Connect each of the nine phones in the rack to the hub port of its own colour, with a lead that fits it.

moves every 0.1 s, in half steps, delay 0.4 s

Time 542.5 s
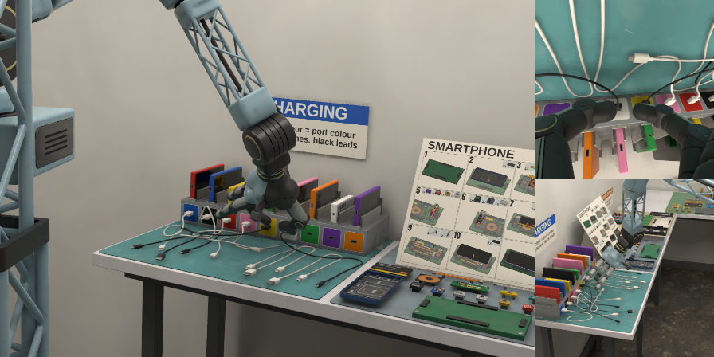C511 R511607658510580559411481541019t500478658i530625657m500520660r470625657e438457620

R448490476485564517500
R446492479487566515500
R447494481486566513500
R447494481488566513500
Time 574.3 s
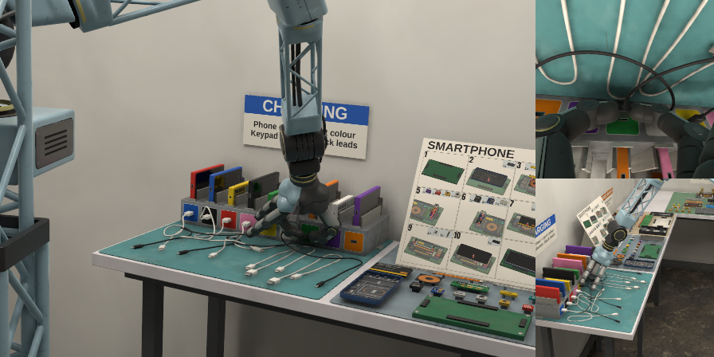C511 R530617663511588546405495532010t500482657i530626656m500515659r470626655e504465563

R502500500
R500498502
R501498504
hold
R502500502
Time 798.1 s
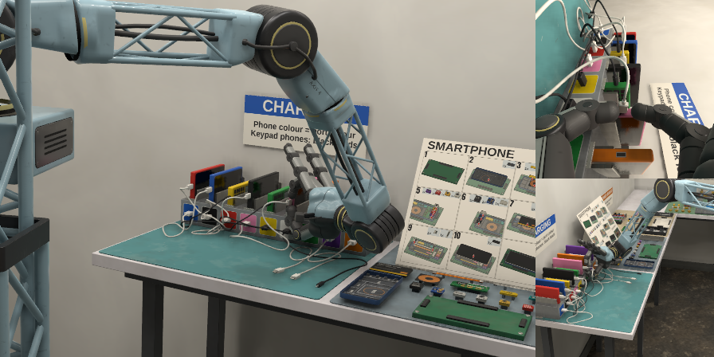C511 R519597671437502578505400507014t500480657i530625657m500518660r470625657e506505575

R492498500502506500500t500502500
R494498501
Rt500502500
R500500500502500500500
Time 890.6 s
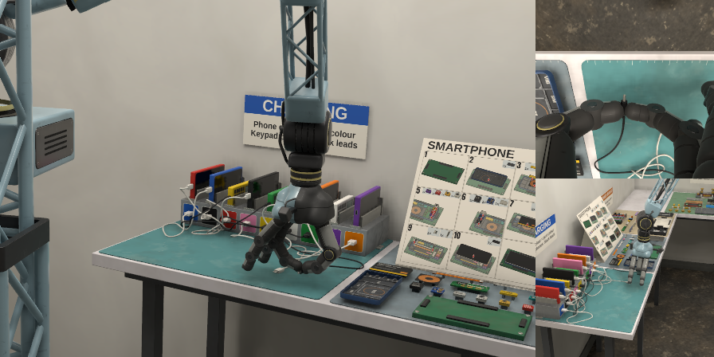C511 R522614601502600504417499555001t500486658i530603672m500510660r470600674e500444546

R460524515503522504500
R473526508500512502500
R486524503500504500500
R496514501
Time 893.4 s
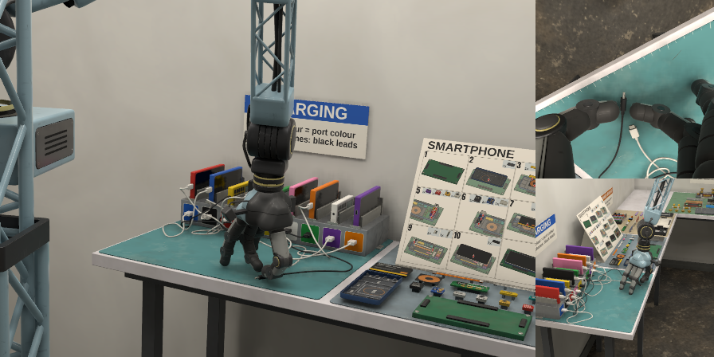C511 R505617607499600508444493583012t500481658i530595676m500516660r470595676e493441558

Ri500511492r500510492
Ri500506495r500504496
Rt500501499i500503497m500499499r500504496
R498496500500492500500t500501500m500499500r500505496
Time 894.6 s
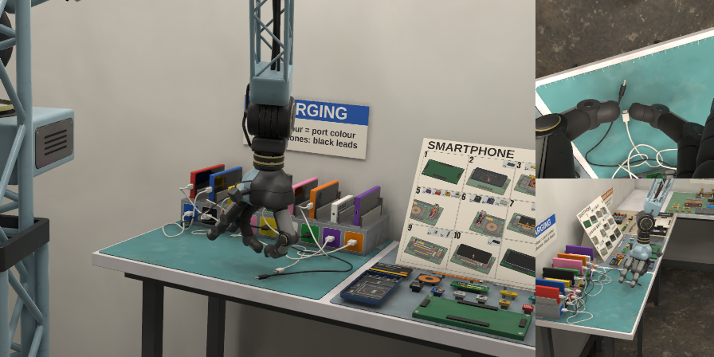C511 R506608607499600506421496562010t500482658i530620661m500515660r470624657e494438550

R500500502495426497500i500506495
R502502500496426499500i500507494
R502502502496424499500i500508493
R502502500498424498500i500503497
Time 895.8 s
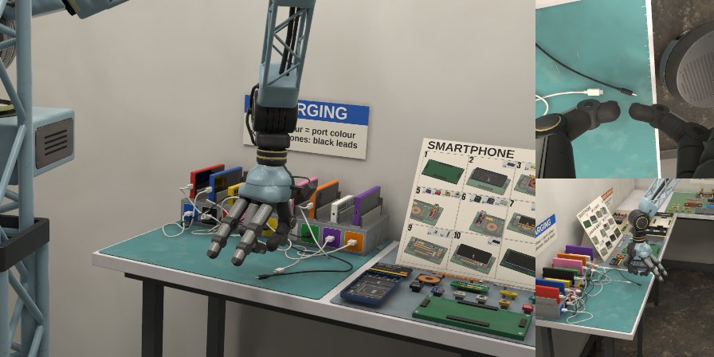C511 R507608607500600497444497417010t500482658i530624657m500515660r470625657e506451536

R500506502497426505500
R500506500497434505500e514526489
R502504500496446503500
R500502500498462502500
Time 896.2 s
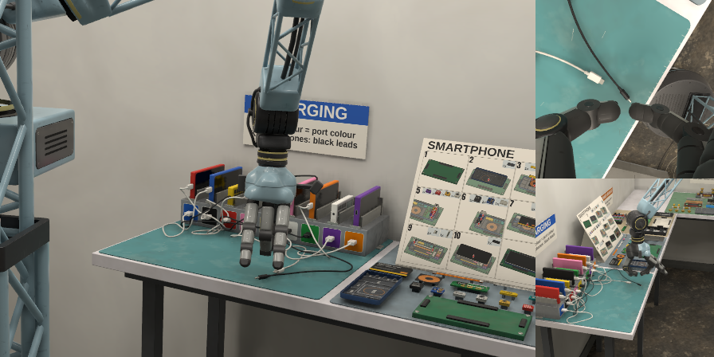C511 R508609607500600493505493400010t500482658i530625657m500515660r470625657e510457532

R500502500498476502500
R500502500498488500500
hold
hold
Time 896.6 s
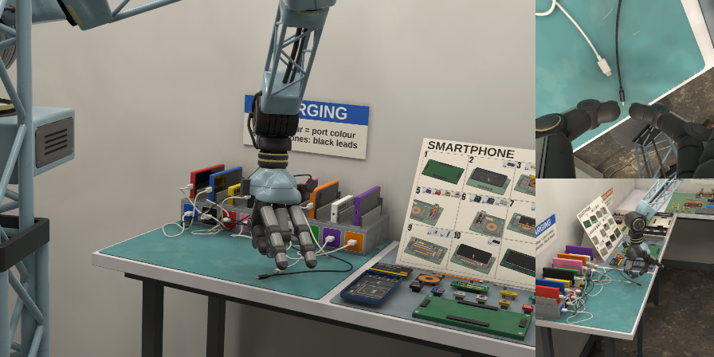C511 R508610607500600491549492413010t500482658i530625657m500515660r470625657e512461531

hold
R500506498
R498514498
R497526496502502500500
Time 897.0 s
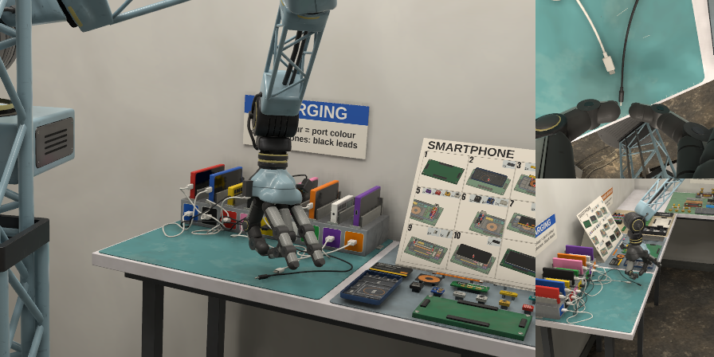C511 R508611607500599490556491418010t500482658i530625657m500515660r470625657e512462531

R497532496
R498534498
R500530502500500500500
R500524500
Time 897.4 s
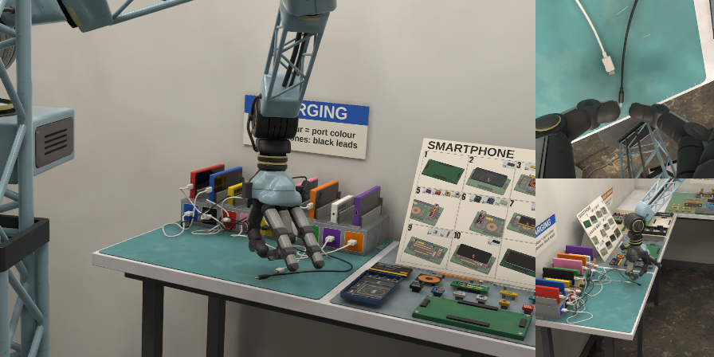C511 R508613607500600490556492417010t500482658i530625657m500515660r470625657e513464532

R500516500
R500508500
hold
hold
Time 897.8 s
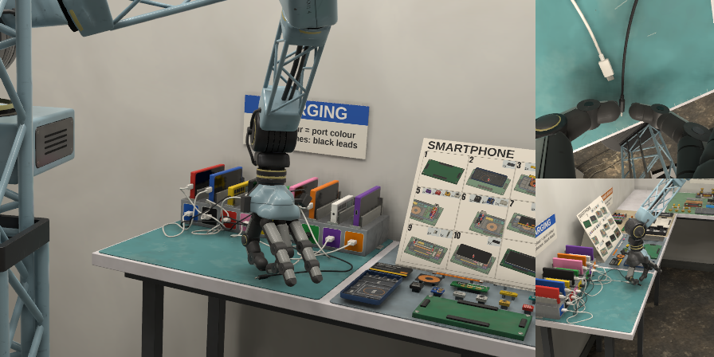C511 R508620607500600491555492417010t500482658i530625657m500515660r470625657e514468534

hold
R498502498t500504500m500496500
R498504498t500505500m500495500
R498504498t500505500m500495500
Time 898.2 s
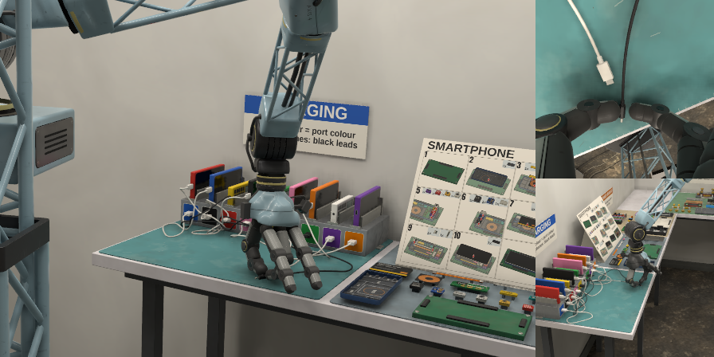C511 R508621607500600491555492417010t500482658i530625657m500515660r470625657e514469534

Rt500504500m500495500
Rt500500499m500497498r500499501
Rt500501498i500496504m500495496r500495504
Ri500493506m500495496r500494505
Rt500503499i500493506m500494498r500493506
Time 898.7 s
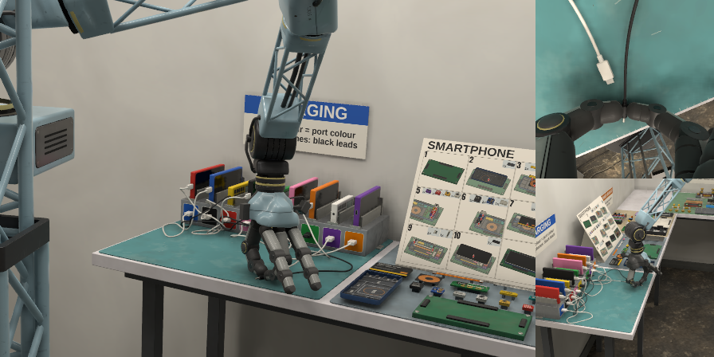C511 R507622607500600491555492417002t500486658i530625657m500512661r470625657e514469534

Rr500494505
R500500500i500495503r500494505
R500498500498500502500i500496503m500495498r500493505
R500494500i500495503
R500486500497500505500t500504498i500494504m500494497r500496503
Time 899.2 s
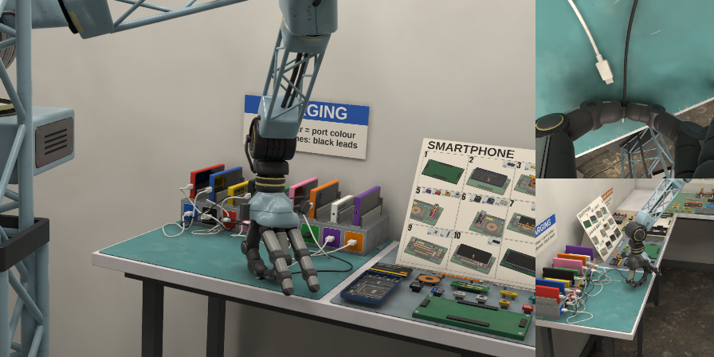C511 R507622606500600491555492417001t500486657i530618662m500510659r470618662e514469534

R500480500497500505500t500505498i500494504r500496503
R500478502497500505500t500505497i500494504m500493496r500495503
R500478502495500507500i500494504m500492495r500496502
R500482500495500507500t500506497i500494503m500491495r500496502
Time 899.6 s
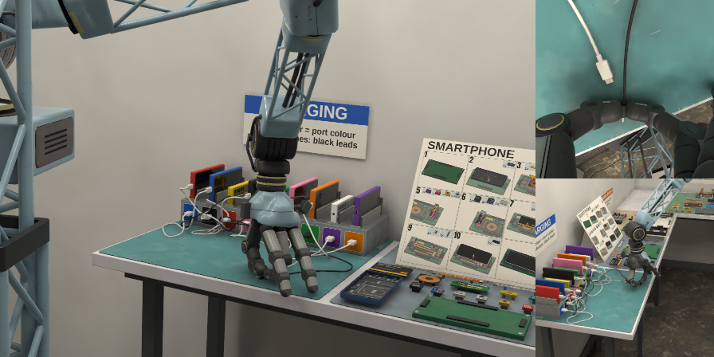C511 R507621606499599490555492417001t500486658i530613666m500510660r470611667e514469534

R500486500497500505500t500506496i500495503m500490494r500495503
R502490500t500507496i500494503m500489494r500493504
Ri500494503r500493503
R500498500
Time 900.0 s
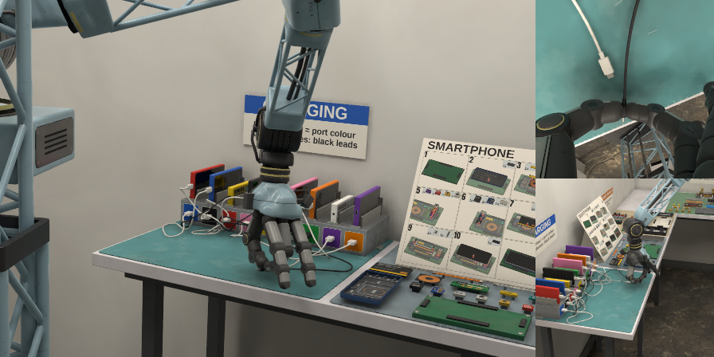C511 R507616607494599487555492417001t500486658i530606671m500510660r470606671e514468532

Ri500496502r500496502
hold
hold
R502486502t500509494m500485491e500498492
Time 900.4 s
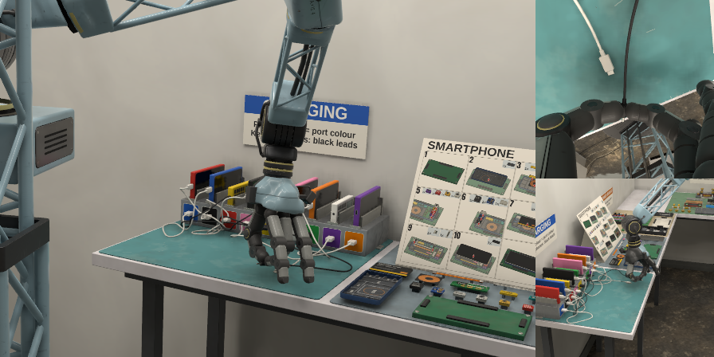C511 R507615607493599486555492417001t500486658i530598675m500510660r470598675e514468532

R503470505500498500500t500510494i500501499m500484490r500501499
R506460511505488495500t500511494i500502499m500483490
R509460514512476487500t500511493m500483489
R510462516518460480500i500501500m500482489
R510466518523446473500t500512493i500499500m500481488
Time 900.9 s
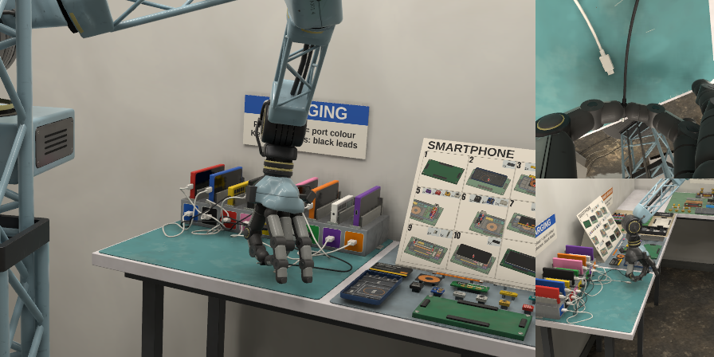C511 R508613607493599486556492417001t500486658i530596676m500510660r470596676e514467530

R510470520522438469500t500512492i500498501r500499501e477446488
R510474518518436468500e479454490
R510476518513436467500e481464496
R512480520509436465500e485474499
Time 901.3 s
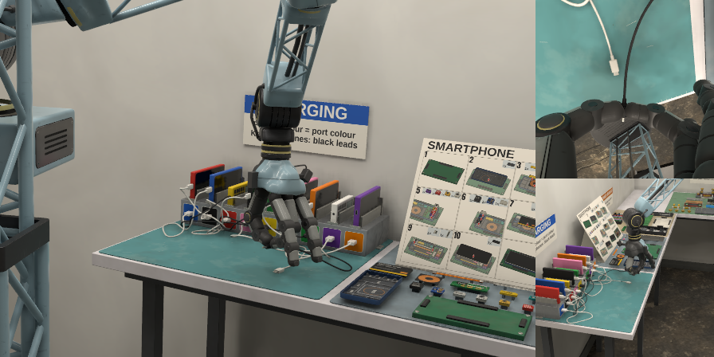C511 R510604610506600496572493431000t500486658i530598675m500510661r470597675e510456528

R515482521503436465500i500499500r500498501e490484502
R515484523499434465500e494490501
R515486523495434466500
R517486523493436467500
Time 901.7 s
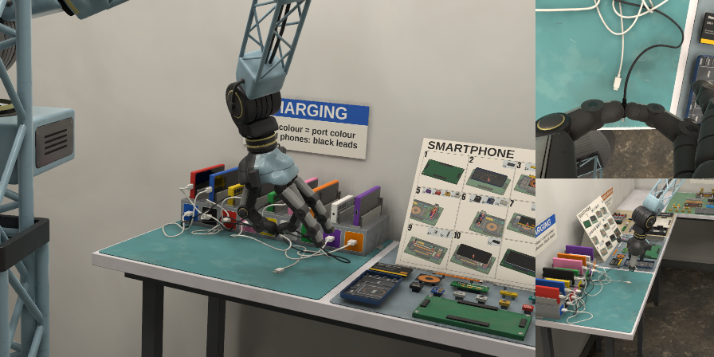C511 R513599615527595516593478471000t500487658i530596676m500510661r470596676e506448527

R516490525489436468500e489486517
R518490525485434468500e486482521
R519492525482434473500e480476529
R520494526479434476500e473470538
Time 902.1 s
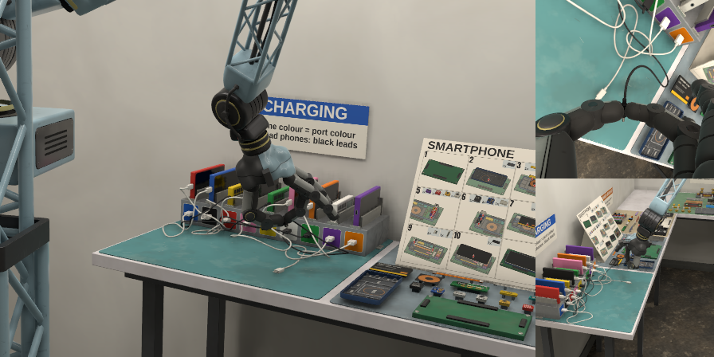C511 R517595620539587530587455518000t500487658i530595676m500510661r470595676e504445529

R520496528477434480500
R520496528478434482500
R522498528479432486500
R522500528478430490500
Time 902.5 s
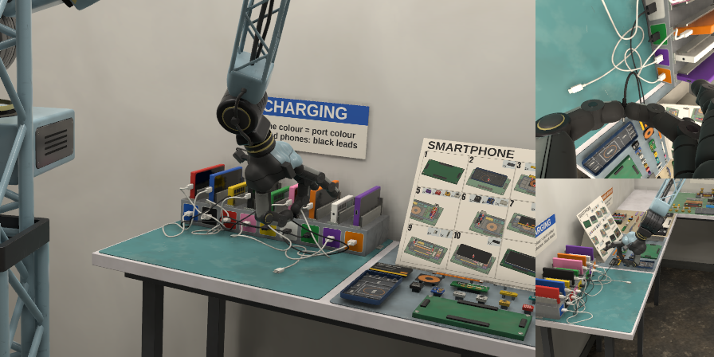C511 R521593626539583540556444562000t500487658i530595676m500510661r470595677e500440536

R523502530479430496500
R523504530480430500500
R525506530483430506500
R525508530486430511500e511538541
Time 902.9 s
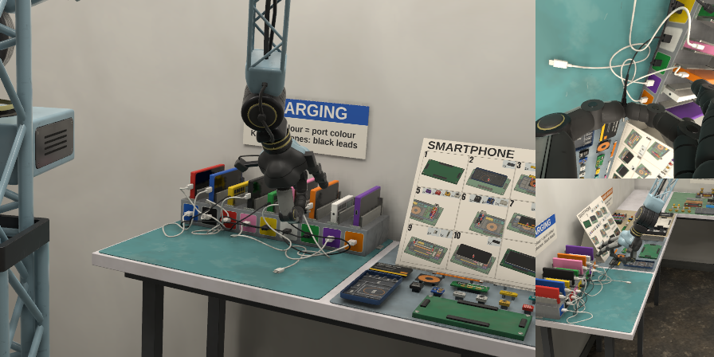C511 R525593632528586543510453588000t500487658i530595676m500510661r470595677e491434549

R525512530489430515500e529558529
R524512534494432518500e543578520
R525514530497438523500
R523514530499444525500
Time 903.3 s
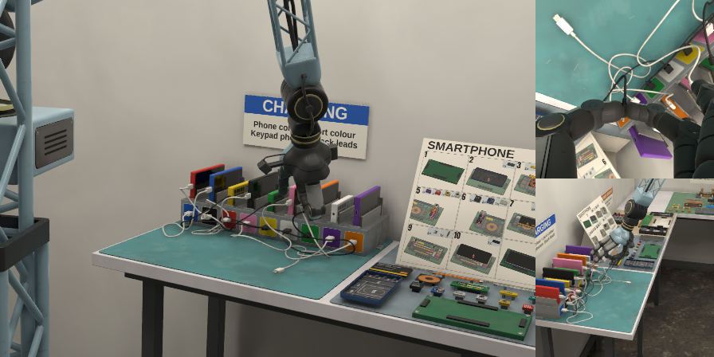C511 R530594639504592539462465586000t500487658i530595676m500510661r470595677e490438560

R521516532503452524500
R522518534505460522500
R522518534504472518500
R518516535
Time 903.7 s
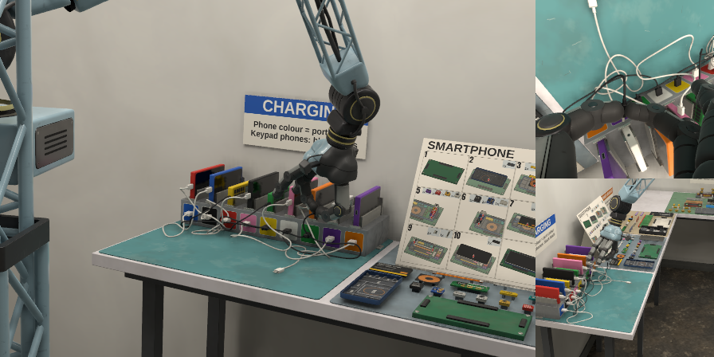C511 R535597646473592529430461560000t500487658i530595676m500510661r470595677e499457564

R510512529
R503504516502500500500
hold
hold
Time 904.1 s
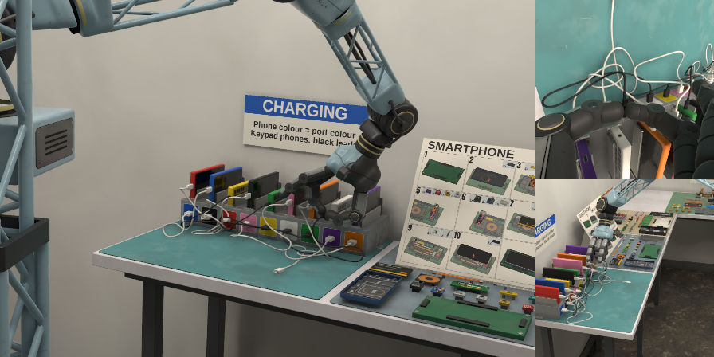C511 R540600653454586521423449539000t500487658i530595676m500510661r470595677e505478570

R498500498500502500500
hold
R500500500
Ri500511495m500481487r500512494
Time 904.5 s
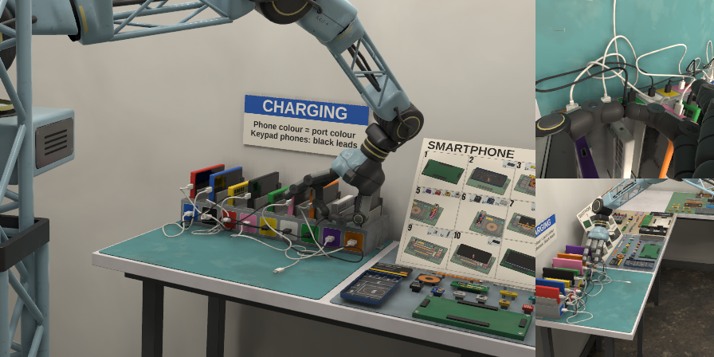C511 R541601655454586521423449538000t500487658i530595676m500510661r470595677e505480571

Ri500512494
Ri500511494r500511494
Ri500511493r500511493
Ri500511493r500511493
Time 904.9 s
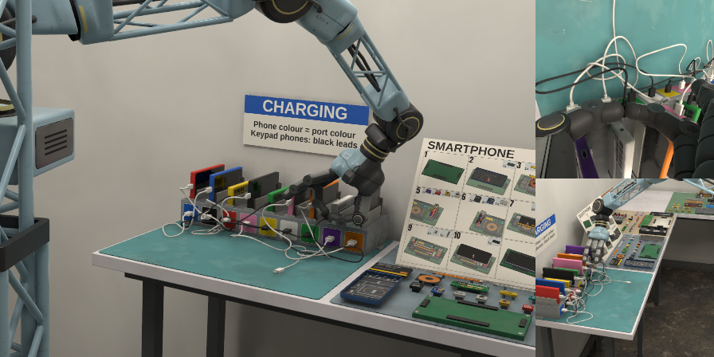C511 R541601655454586522423449539000t500487658i530595676m500510661r470595676e505480571

Ri500511492r500511493
Ri500510492r500510492
Ri500510492r500509493
hold
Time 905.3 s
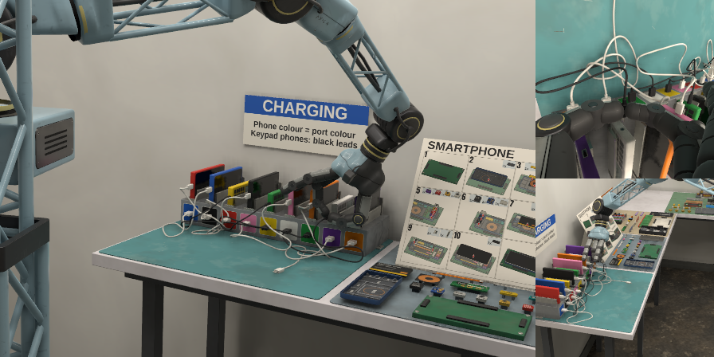C511 R540601655454586522423449539000t500487658i530610668m500510661r470609669e505480571

hold
hold
hold
hold
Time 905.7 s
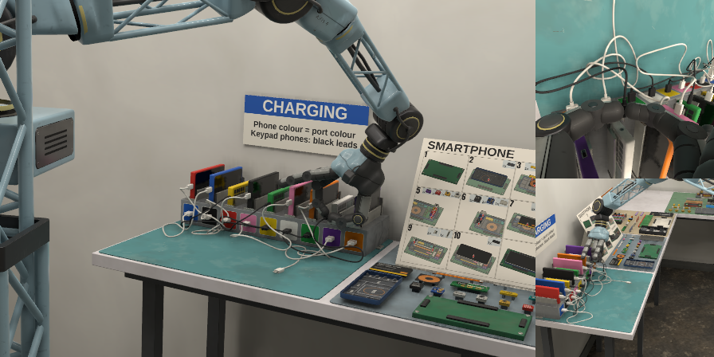C511 R540601656454586522423449539000t500487658i530624658m500510661r470622660e505480571

R502498502
R503498505
R506500507
R506500509500498500500
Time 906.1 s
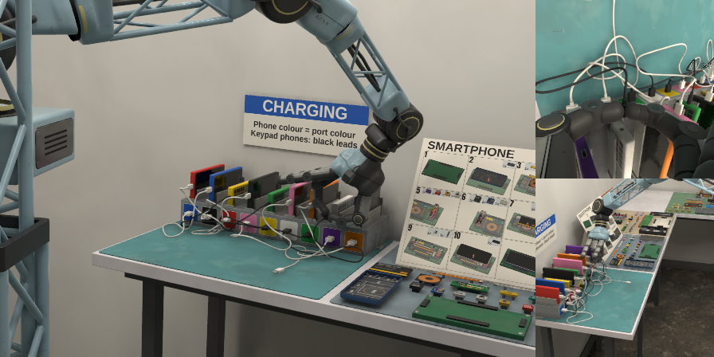C511 R540601655454586522423449539000t500487658i530626656m500510661r470624658e505480571

R508498509
R506498507502500500500
hold
hold
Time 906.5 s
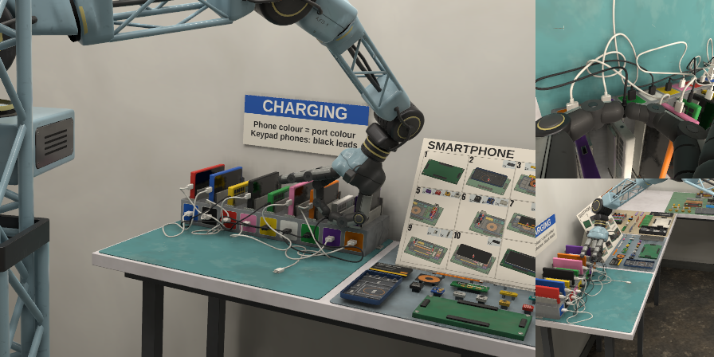C511 R541601657454586521423449539000t500487658i530626656m500510661r470624658e504482572

hold
R498500500
R498502502
R499504504
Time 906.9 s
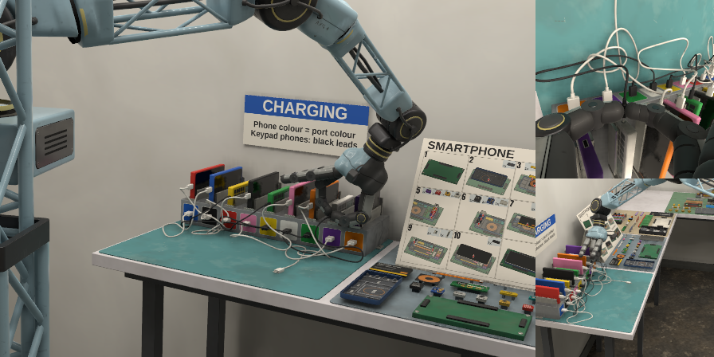C511 R542601658454586522423449538000t500487658i530626656m500510661r470624658e505483572

hold
R500502502
R500502502
R501502504
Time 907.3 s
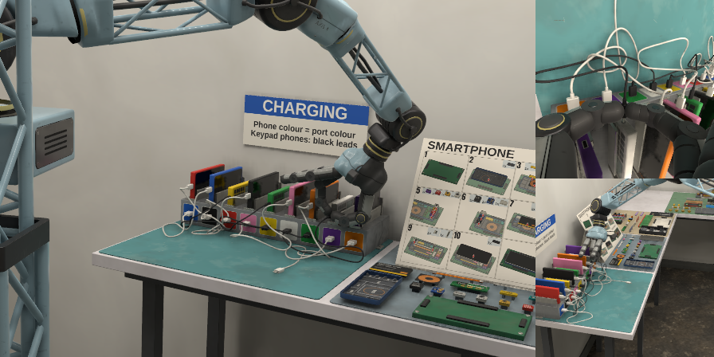C511 R542601658454586522423449538000t500487658i530626656m500510661r470624658e504484572

R501500504
R501500504
hold
hold
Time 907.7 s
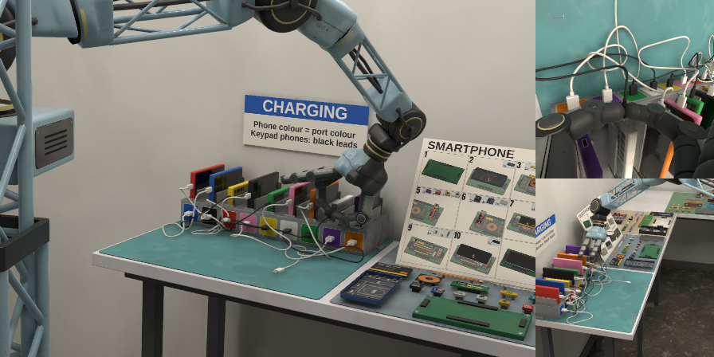C511 R543601659454586522423449538000t500487658i530626656m500510661r470624658e504484573

R501500506
R504500507
R504500509
R504500509
R504500509
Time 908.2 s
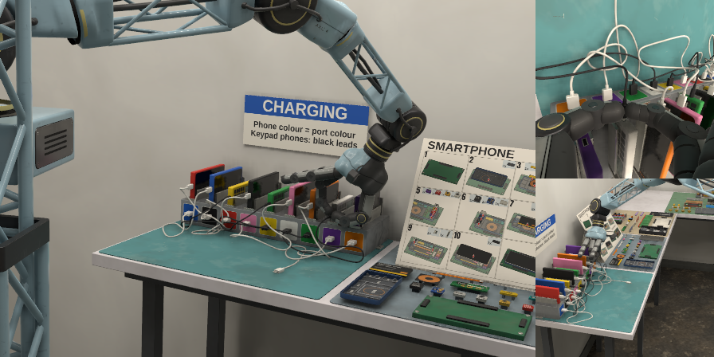C511 R543601659454586522423449538000t500487658i530626656m500510661r470624658e504485573

R504500509
R504502511
hold
R504500509
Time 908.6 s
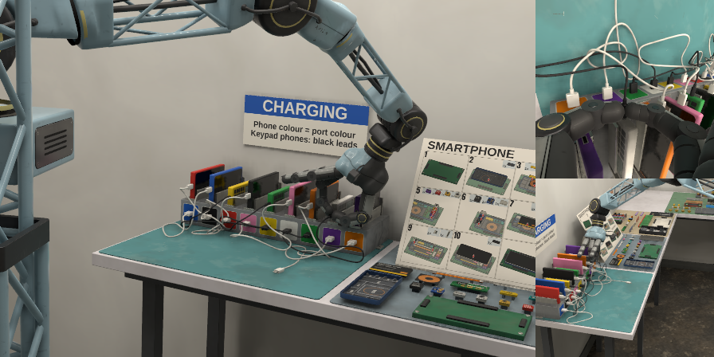C511 R543601660454586522423449538000t500487658i530626656m500510661r470624658e504486574

hold
hold
R504500507t500506496i500501499m500490494r500501499
R501500506t500500501i500501500m500499500r500501500
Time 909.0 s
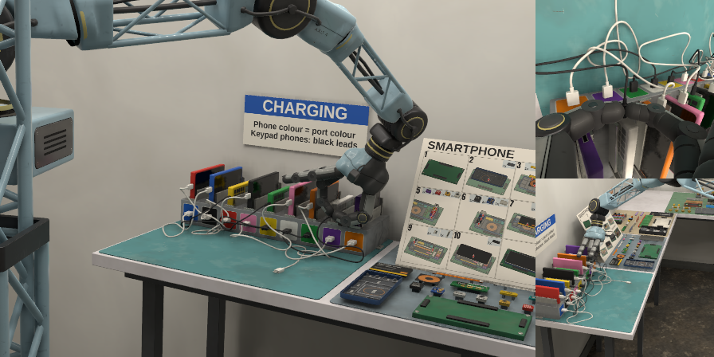C511 R543601660454586522423449538000t500487657i530626656m500511661r470624658e504487574

R501500504t500499500i500499500m500501500
Ri500500501
R500500502t500498500i500500501m500501500r500499501
Rt500498500i500501500m500501500
R502496498t500495500m500504500
R505488493t500494500m500505500
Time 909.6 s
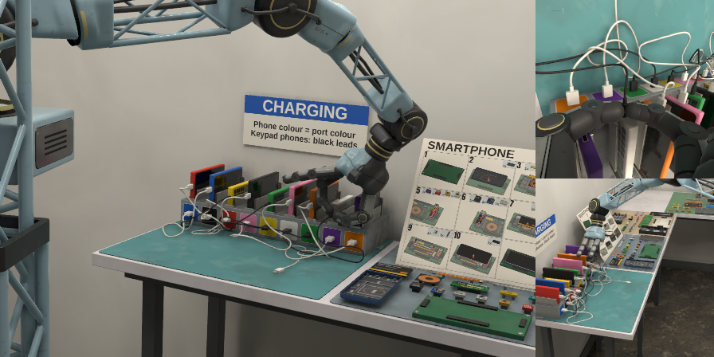C511 R544601660454586522423449538002t500487658i530625656m500512661r470624657e504486574

R509476486m500503500
R510468481t500498500m500502500
R513466483t500501500m500500499r500501499
R513468485i500499501
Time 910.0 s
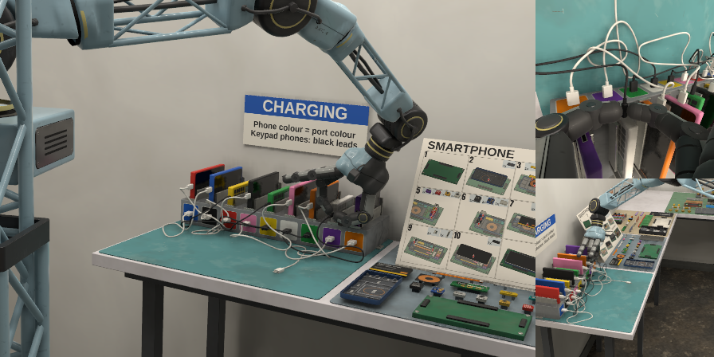C511 R544600660454586522423449538009t500483657i530625656m500515661r470624658e504485573

R508482490
hold
Rr500502498
hold
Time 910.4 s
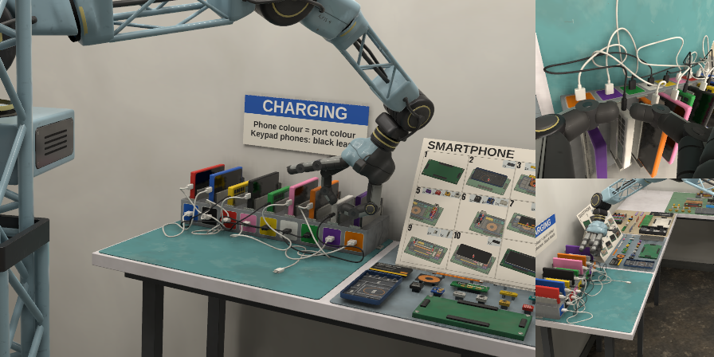C511 R547594656454586522423449538011t500481657i530626656m500516660r470623658e505480570

R500496498t500498500m500502500
R498488490
R496478480498502500500
R492464471490510502500
